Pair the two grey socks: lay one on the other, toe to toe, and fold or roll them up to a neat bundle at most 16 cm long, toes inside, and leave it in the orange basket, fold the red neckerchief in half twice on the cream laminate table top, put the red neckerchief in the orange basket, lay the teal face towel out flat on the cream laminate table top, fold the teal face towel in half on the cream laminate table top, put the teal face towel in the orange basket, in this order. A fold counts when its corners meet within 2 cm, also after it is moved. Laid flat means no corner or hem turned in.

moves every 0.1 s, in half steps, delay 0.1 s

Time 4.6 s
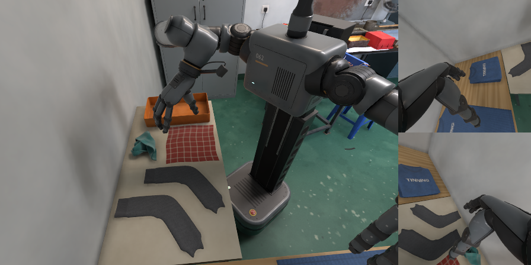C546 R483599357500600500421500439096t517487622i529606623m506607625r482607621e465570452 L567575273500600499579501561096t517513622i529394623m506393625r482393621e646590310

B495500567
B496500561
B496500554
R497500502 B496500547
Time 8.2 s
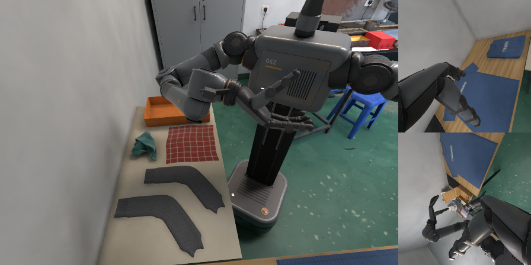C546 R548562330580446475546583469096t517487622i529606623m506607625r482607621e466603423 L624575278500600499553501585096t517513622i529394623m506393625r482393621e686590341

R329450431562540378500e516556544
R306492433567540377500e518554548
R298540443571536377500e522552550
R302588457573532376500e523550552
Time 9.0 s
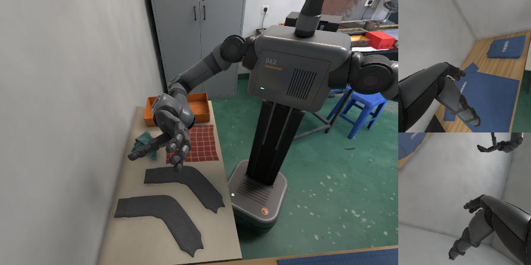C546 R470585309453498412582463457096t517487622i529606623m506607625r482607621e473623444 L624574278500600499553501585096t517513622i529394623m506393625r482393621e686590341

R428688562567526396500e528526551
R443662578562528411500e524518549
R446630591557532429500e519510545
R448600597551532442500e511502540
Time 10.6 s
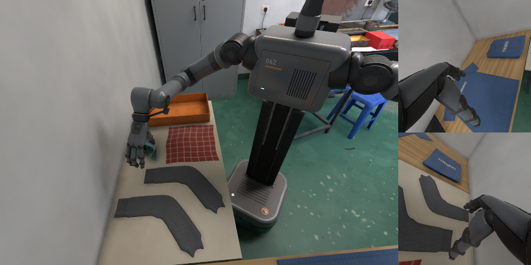C546 R440651369500600500471500404096t517487622i529606623m506607625r482607621e482626471 L624574278500600499553501585096t517513622i529394623m506393625r482393621e686590341

R500500500
hold
Rt500501500i500499500m500499500r500499500 Lt500499500i500501500m500501500r500501500
R498500497t500506502i499494501m500493500r501493500 L488508503t500494502i499506501m500507500r501507500
R497502492t500511502i499489501m500488500r501488500 L471518506500502500500t500489502i499511501m500512500r501512500
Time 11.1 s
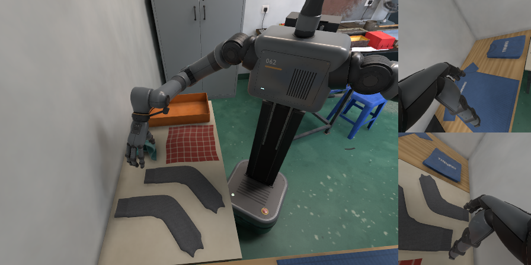C546 R440651369500600501471501404096t517488622i529605624m506607625r482606621e482625471 L624575278500600499553501585096t517512622i529395624m506394625r482394621e686590341

R495506489t500514501i499485501m500488500r501488500 L456530509500504500500t500486501i499514501m500512500r501512500
R493506485t500513500i499487500m500488500r501488500 L443538510500504500500t500487500i499513500m500512500r501512500
R492506484t500510500i499488500m500488500r501488500 L433544514500504500500t500490499i499512500m500512500r501512500
R491508482t500510500i499489500m500488500r501488500 L427546515500506500500t500490500i499511500m500512500r501512500
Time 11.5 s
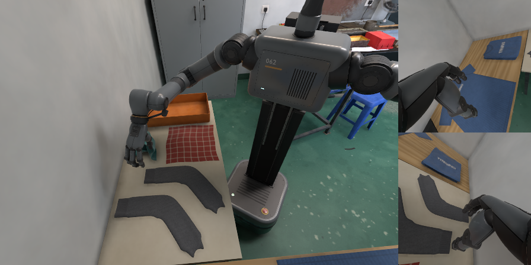C546 R439652367500600501471501404070t517503624i527588625m506592625r483591621e481625469 L614582280500600500555500584070t517497624i527411625m506409625r483409621e685590340

R491508482t500513500i499488500m500488500r501488500 L424548515500506500500t500487500i499512500m500512500r501512500
R491508482t500512500i499490500m500488500r501488500 L424550515500506500500t500487500i499511500m500512500r501512500
R491508482t500510500i500495500m500495500r500495500 L424550515499506503500t500494500i500502500m500501500r500505500
R490506480t500502500i500497500m500495500r500496500 L424550515499506503500t500502500i500501500m500501500
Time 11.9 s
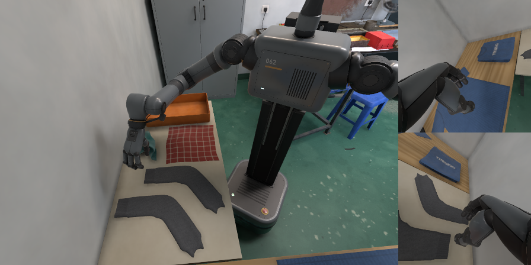C546 R437654363500600501471501404043t517517624i526575625m506577625r485576621e480626465 L597592283501600500559500581042t517483624i526425625m506423625r485424621e684587338

R492506479t500502500r500498500 L424548515500506500500t500499500i500502500m500503500r500502500
R491508482t500502499i500496499 L422548516500506500500t500494499i500505499m500503499
R491510482t500500499i500499500 L422548516499506503500t500499500i500501500m500501500r500501500
R491508482t500501500 L422550516499506503500t500499500i500501500m500501500r500501500
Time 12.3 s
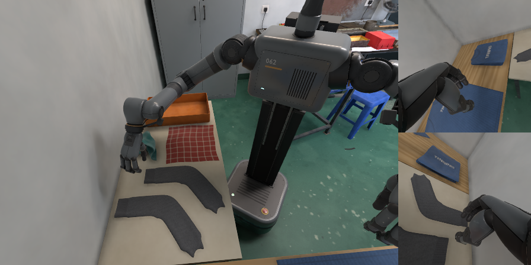C546 R435655359500600501471501404036t517520623i526572624m506574625r485574621e478626461 L581603286501600500562499578038t517480623i526427624m506425624r485426621e680582333

R493506481 L422550516501506502500t501490498i500506499m500504499
R493508481 L424550515500506500500t500499500i500501500m500502500
R491508482500498500500 L424550515i500498500
R491506482 L422550516498506501500t499504501i500496501
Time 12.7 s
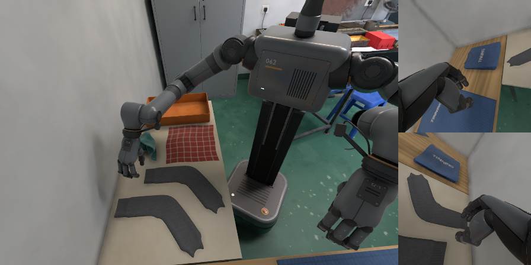C546 R433657354500600501471501404036t517520624i526573625m506574625r485573621e477626457 L565614290501600500565499576031t517476623i526430624m506427624r485426621e669590324

R491508482 L424550518501506502500
R493508481 L425550516501506502500
R493508481 L427550515498506501500
R493506481 L425550516498506501500
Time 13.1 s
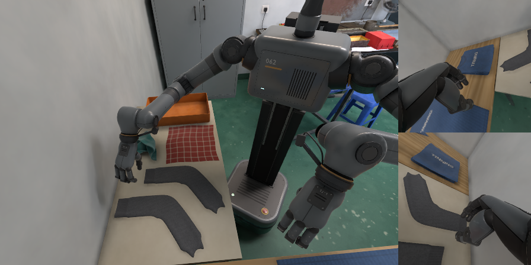C546 R432658350500600501472501404036t517520624i526573625m506574625r485573621e476626453 L548624293501600500568499573036t517479623i526426625m506427624r485426621e655599318

R491508482 L425548516500506500500
R489508483 L425548516500506500500
R491508482 L425550516
R493506481 L425550516501504502500
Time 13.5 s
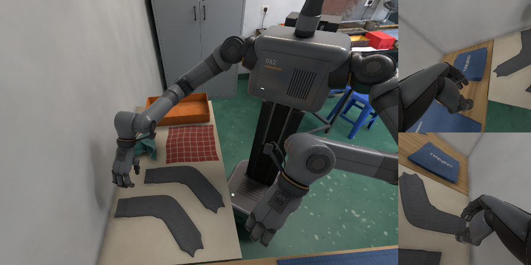C546 R430660346500600501472501404036t517520624i526573625m506574625r485573621e476626448 L532635296501600500571499570036t517479623i526427625m506427624r485426621e640606316

R493506481 L425550516501506502500
R491506482 L424548515498506501500
R491508482 L425550516498506501500
R491508482 L425550516501506502500
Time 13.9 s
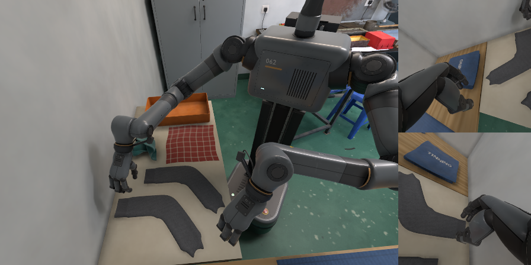C546 R428662342500600501472501404036t517520624i526573625m506574625r485573621e475626444 L515646299501600500574499567036t517479623i526427625m506427624r485426621e625611317

R491508482 L427550515501506502500e436510514
R493508481 L426548514498506501500e434506516
R491508482 L426550514498506501500e433508521
R489510483 L429550514501504502500e434508527
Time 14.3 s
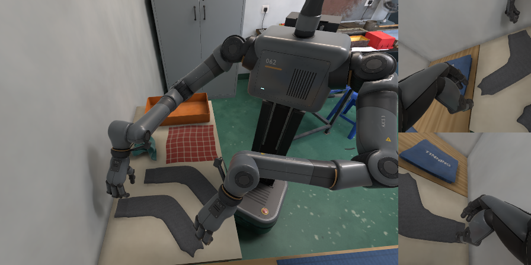C546 R426664338500600501472501404036t517520624i526573625m506574625r485573621e475626439 L499657303502600500577499564036t517479623i526427625m506427624r485426621e611614320

R489516486 L439548512501504502500
R488522489 L452544507
R486530492 L464544504
R483536496 L472544501
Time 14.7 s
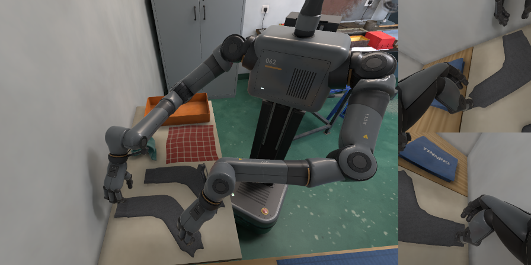C546 R423668335501600501472501404036t517520624i526573625m506574625r485573621e475625435 L487667305502600501579498562036t517479623i526427625m506427624r485426621e598615326

R482538497 L478542499
R485536498 L483536499
R490524499 L490524499
hold
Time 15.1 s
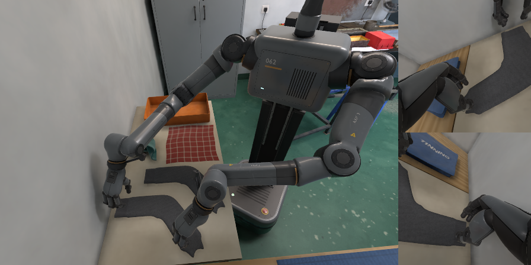C546 R420676335501600501472501404036t517520624i526573625m506573625r485573621e476625431 L482676305501600501579498562036t517479623i526427625m506427624r485426621e591617330

hold
R503498501
hold
R500506500 L500506500
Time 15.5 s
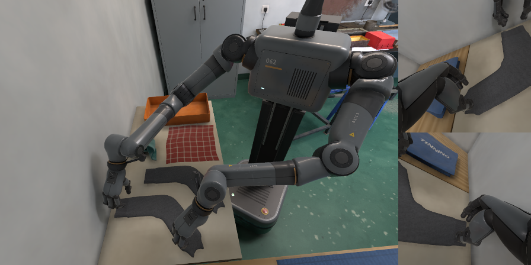C546 R420676335500600501472501404036t517520624i526573625m506573625r485573621e476626430 L482676305501600501578499562036t517479623i526427625m506427624r485426621e591617331

R500526500 L499526498500502500500
R502544499 L501544497
R502548499 L503548498
R502544499 L503546498
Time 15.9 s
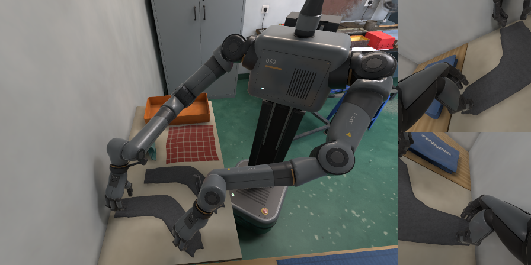C546 R420681335501600501472501404036t517520624i526573625m506573625r485573621e477627429 L482681305501600501579499561036t517479623i526427625m506427624r485426621e590619333

R503538501 L502540499
R503530501 L501532497498502501500
R500524500 L502524499
R500518500 L500516500
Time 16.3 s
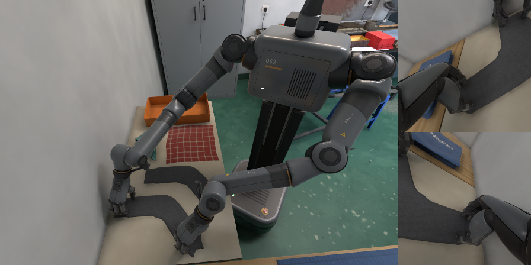C546 R420690334500600501472501404036t517520624i526573625m506573625r485573621e479628427 L482690304501600500579499561036t517479623i526427625m506427624r485426621e588621336

R500512500 L502512499
R501510502 L502508499
R501510502i500501500 L503510501
L500510500
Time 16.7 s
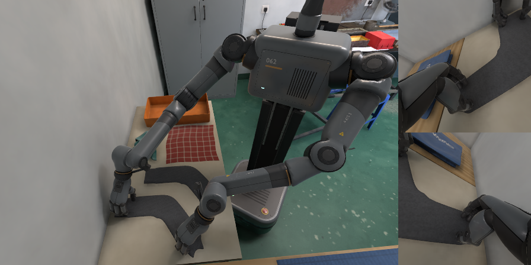C546 R420692334500600500472500404036t517520624i526573625m506573624r485573621e479628426 L482692304500600500580500561036t517479623i526427625m506427624r485426621e588622337

hold
Rt499500500
Ri500501500
hold
Rt500504500i500497500m500497500r500496500 Lt500496500i500504500m500503500r500504500
R500512500t500505500i500496500m500495500r500495500 Lt500495500i500505500m500504500r500505500
Rt500505500r500495500 Lt500495500m500504500r500505500
R499512503t500505500i500496500m500496500r500495500 Lt500496500i499505500m500504500r500505500
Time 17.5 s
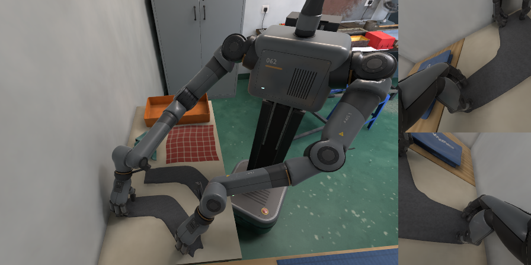C546 R420692334500600500472500404032t516522624i526571624m506571624r485570621e479628426 L482692304500600500580500561032t517477624i526429625m506429624r485429621e588622337

Rt500505500i500496500m500496500r500495500 L502510499t500496500i500505500m500504500r500505500
Rt501505500i500496500m500496500r500494500 Lt500496500i500505500m500504500r500505500
Rt500505499i500496500m500496500r500494500 Lt500496500i499505500m500504500r500505500
Rt500505499i500496500m500496500r500494500 Lt500496500i500505500m500504500r500505500
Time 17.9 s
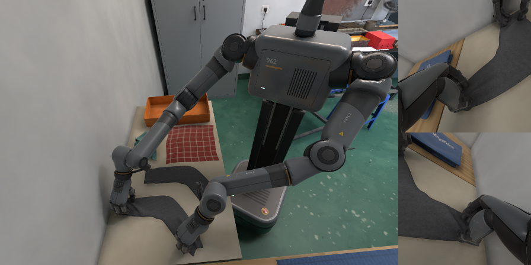C546 R420692334500600500472500404023t516526624i525567624m506566624r486564621e479628426 L482692304500600500580500561022t517472624i525434625m506434624r486435621e588622337

Rt500505500m500496501r501494500 Lt500496500i500505500m500504500r500505500
R499510503i500496500m500496500r501494500 Lt500496500i499505500m500504501r500505500
Rt500503500i500496500m500496500r501494500 Lt500496500i499505500m500504501r500505500
R499512503t500505500i500496500m500495500r501494500 Lt500495500i499505500m500504500r500506500
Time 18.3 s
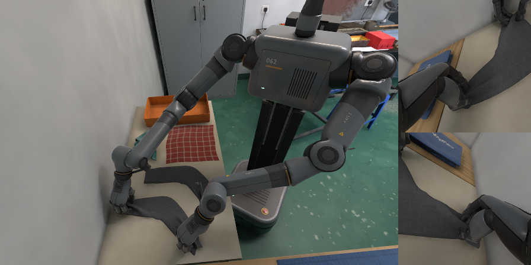C546 R420692334500600500472500404014t516531623i525563624m506561624r486558621e479628426 L482692304500600500580500561014t517469624i525439625m506438624r486440621e588622337

Ri500496500r501494500 Lt500495500i499506500m500505500r501506500
Rt500505500i500496500m500496500r501494499 L502512499t500495500i499506500m500505500r501506500
Rt501505500i500496500m500496500 Lt500495500i499506500m500505500r501506500
Rt501505500i500496500m500496500 Lt500494500i499507499m500505500
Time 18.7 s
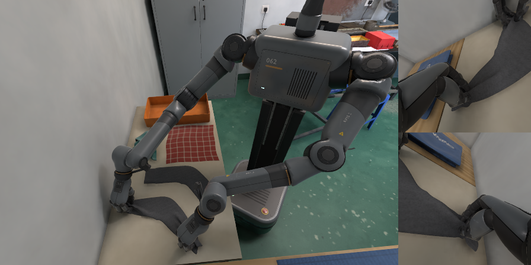C546 R420692334500600500472500404006t516535624i525558624m506556624r487551622e479628426 L482692304500600500580500561003t517464624i524445625m506443625r487447621e587622337

Rt501506500i500496500m500495500r500499500 L502510499t501493499i500502499m500505500
Rt501502499i500495500m500495500 L502510499t501495499m500505500
Ri499494500m500495500 Lt501493498i500505499m500502499
Ri499494499m500495499 L502512499t502480493i499513496m500505497
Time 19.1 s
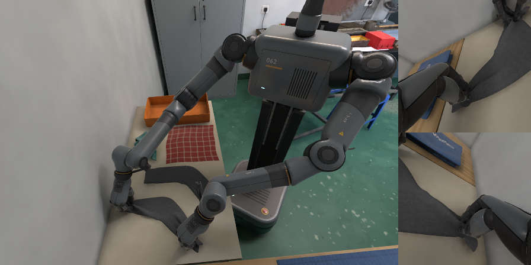C546 R420692334500600500472500404001t516536625i524555625m506552625r487548621e479628426 L482691304500600500580500560000t516462625i524447625m506448625r487452621e587622337

R499512503t501507499i500497499m500499499 Lt504468486i498520492m500508495
Rt502521494i499491496m500496498 Lt506462480i498523489m500510494
Rt504532486i499484492m500493495
Rt506538481i498479490m500489494 Lm500510495
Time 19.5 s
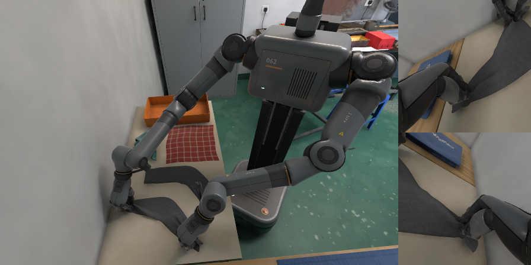C546 R420692334500600500472500404000t516535624i524552625m506550625r487547621e479628426 L482692304500600500580500561000t516461624i524449625m506448625r487452621e587622337

hold
hold
Ri498479489
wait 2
R502496506 L504494502
R504478510 L506476506
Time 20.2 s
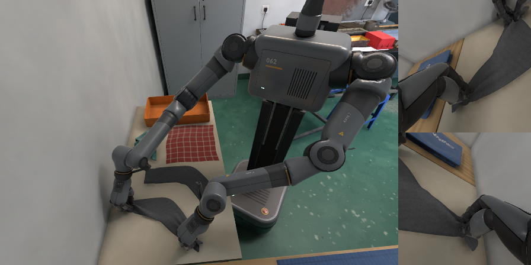C546 R420691334500600500472500404000t516537624i524553625m506552625r487547621e479628426 L482692304500600500580500561000t514459623i524450625m506448625r487452621e587622337

R506456513m500487493 L506454510t508466482
R513440518 L511440517
R518438529 L519436526
R523442537 L523440537
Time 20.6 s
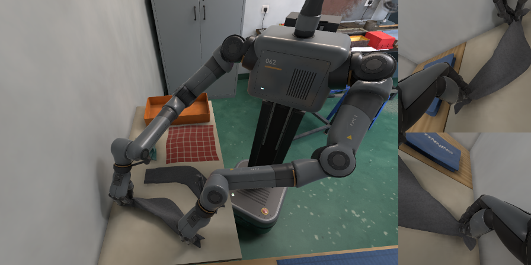C546 R422682338500600501472501404000t516537624i524553625m506552626r487547621e478629433 L484682307501600500580500561000t513458623i524451624m506447625r487452621e592622333

R530446547 L528446548502498499500e538500478
R535452559 L535454559e539504483
R540456567 L540456567e537508488
R542462570 L542460570e535510492
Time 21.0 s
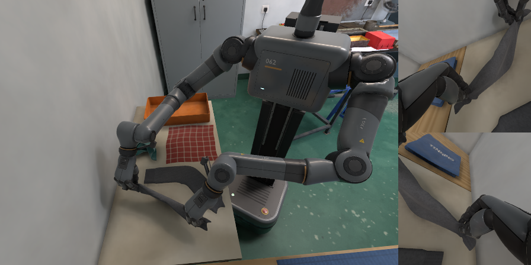C546 R428671349500600501472501404000t516537624i524553625m506552626r487547621e478629447 L491671318501600501579499561000t513458623i524451624m506447625r487452621e601622329

R544476574 L543474572
R544490577 L543490575
R542500578 L542502578
R542506578 L541506580
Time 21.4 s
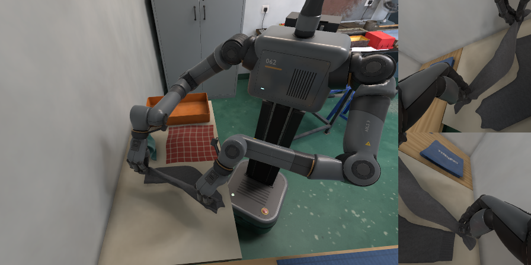C546 R437666363499600501472500404000t516537624i524553625m506552626r487547621e482629465 L499666332500600501579499561000t513458623i524451624m506447625r487452621e608625328

R542508578 L541506580e517520513
R541512576 L539510577e516518514
R534524566 L533522564e514520515
R524536546 L524536546
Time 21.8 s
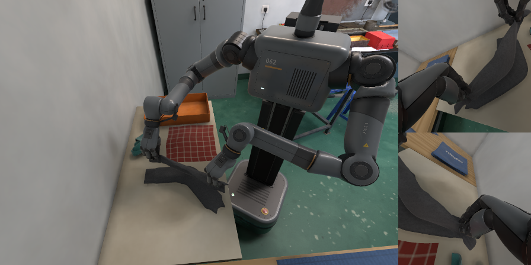C546 R446668381500600501472501404000t516537624i524553625m506552626r487547621e491627482 L509668351501600501579499561000t513458623i524451624m506447625r487452621e612630331

R509548514 L507548515
R492552484 L492552484
R482552464502500499500 L484552463
R480546453 L480546453
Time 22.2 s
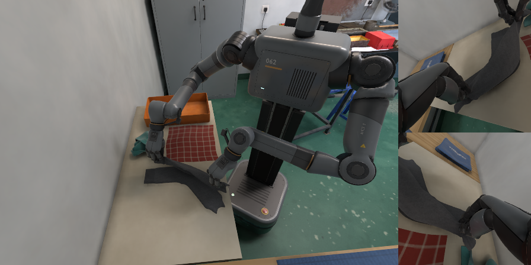C546 R447678383500600501472501404000t516537624i524553625m506552626r487547621e496629485 L510678352501600501579499561000t513458623i524451624m506447625r487452621e614634334

R479540452 L479540452
R481536455 L479538456e491494496
R485534469 L487534468e493496497
R491528482 L493528481e497500502
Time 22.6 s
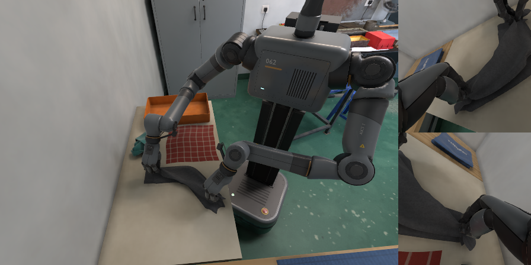C546 R443687373501600502472502404000t516537624i524553625m506552626r487547621e492633475 L505687342501600501579498561000t513458623i524451624m506447625r487452621e613633334

R497516492 L497516492
hold
hold
hold
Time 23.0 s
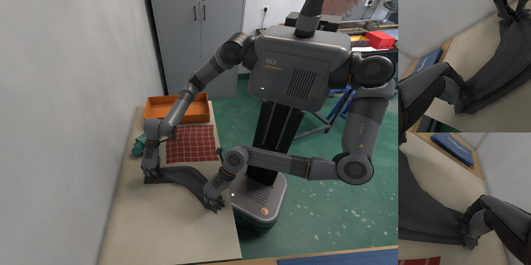C546 R442690371500600501472501404000t516537624i524553625m506552626r487547621e491635471 L505690341501600501579499561000t513458623i524451624m506447625r487452621e612633334

hold
Rt506536482i498480490r500501500 Lt508467483
Rt503522491i499492496m500498497r499510502 Lt506478490i499511495m500505497r500495500
Rt501492500i502516501m500514500r498525503 Lt504500498i501493500m500493499r499487500
Rt501471500i503527500m500535500r497533501 Lt503517501i501486500m500489499r498479500
Rt501464500i503532500m500531500 Lt504520501i502479500m500487499
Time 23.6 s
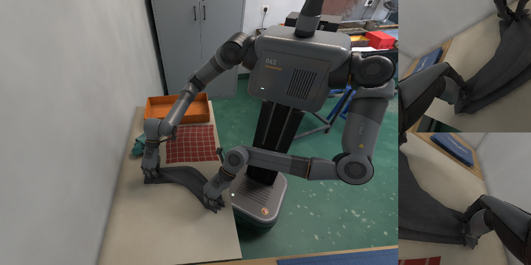C546 R442690371500600501472501404000t516539623i524556625m506555625r487557623e491635472 L505690341501600501579499561000t513457623i524450625m506445625r487448621e612633334

Rt500472500m500519499r499513498 Lt503520501i502481499m500488500r499489500
Rt500489499m500508498r499509498 Lt501508500i501490500m500493500
Rm500503499 Li500498500
Lt500499500
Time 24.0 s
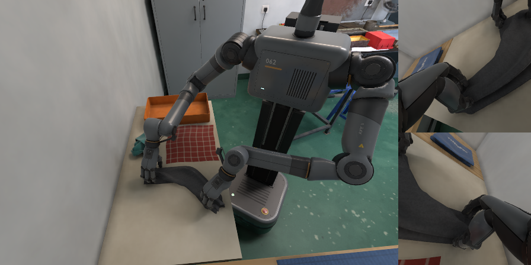C546 R442690371500600501472501404062t517506624i527586625m506585625r484582622e491635472 L505690341501600501579499561029t517477624i526430624m506432624r485431621e612633334

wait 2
Lt500499500i500499500r500502500
Lt500495499i500501500r500505500
Lt500491499i500504500m500502500
Lt500491498
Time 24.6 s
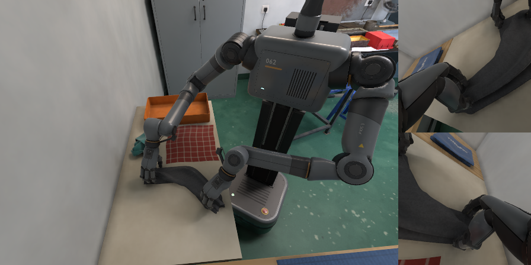C546 R442690371500600501472501404065t517506624i527587625m506587624r484587621e491635472 L505690341501600501579499561029t517476623i526430624m506430624r486432621e612633334

Lt500494499m500502500
R500496500 L500496500t500498500i500502500m500502500r500502500
R500484500 L500484500t500501501
R500468500 L502468499t500502501i500499500r500503500
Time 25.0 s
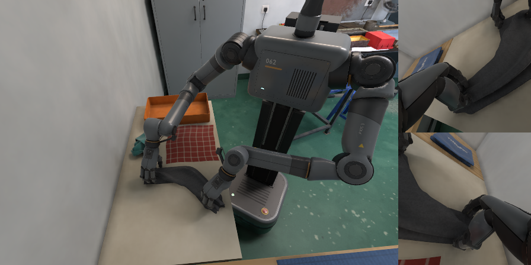C546 R442690371500600501472501404065t517506624i527587625m506587624r484587621e491635472 L505689341501600501579499561018t517467622i525434624m506432624r486435621e612633334

R503450501500498500500 L503448498t499508501i500497500m500498500r500495500
R506438498500494500500 L510438496i500496501m500497501r499493500
R518446495500486500500 L521444489500498500500e519482478
R531460492500478500500 L536456482i500499500r500497500
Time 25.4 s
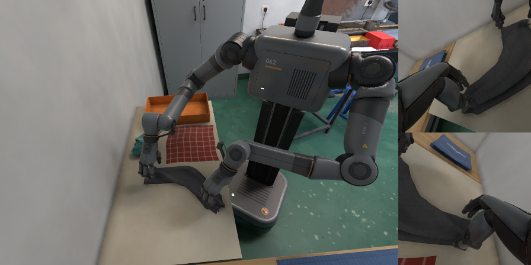C546 R443682371500600501473501404065t517506624i527587625m506587624r484587621e489632473 L505681340501600501579499561022t517472623i525433624m506432624r486435621e613631332

R541476490500470500500 L548470475
R545484488500464500500 L554480473500498500500
R546490487499462498500 L556486472
R545492488499464498500 L555488470500498500500
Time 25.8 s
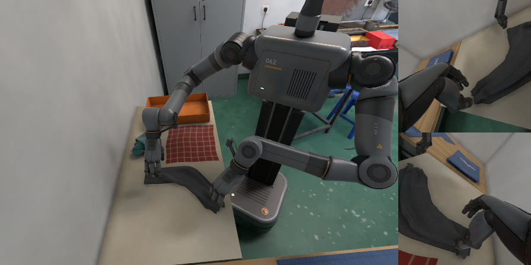C546 R451674369499600501495501400065t517506624i527587625m506587624r484587621e486628474 L515672336500600501578499562028t516475623i526431625m506431625r485430621e622629328

R545494488499464498500 L555488470e556482488
R546494487500464500500 L556488472502498499500e556480488
R546494487500464500500 L557488471500496500500e557480493
R547494489502464499500 L557488471
